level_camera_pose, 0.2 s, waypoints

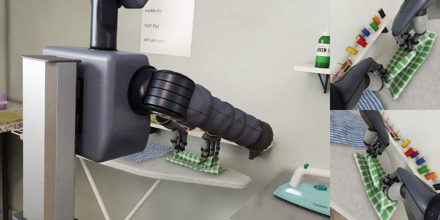R 192 478 1493, 0 100 0, 3 0 100, 0, tips 15 49 121, 22 60 126, 3 57 125, -12 52 121, -27 53 109. L 85 479 1589, 1 100 -1, -87 0 -49, 0, tips 14 -47 121, 21 -58 126, 3 -57 124, -12 -53 122, -28 -55 109. Base. Camera 1403, 1 19 98, 100 -7 0
R548620623500600500503500600000t500500500i500500500m500500500r500500500l500500500 L521620647501600499413500451000t500500500i500500500m500500500r500500500l500500500 B500500500

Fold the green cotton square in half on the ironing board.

R548621622500600500503500600000t506529481i498474489m501489495 L520621647500600500413500451000t506469480i499523489m501508496
